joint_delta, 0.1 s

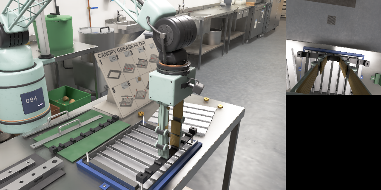R joints 4 56 65 0 59 -4, 1018 -64 959, 0 0 -100, 0 -100 0, 55. Torso joints 153. Base. Camera 1357 -640 1422, -56 73 -41, 79 61 0

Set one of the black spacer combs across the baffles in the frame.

R500502500500498500490 B500500500
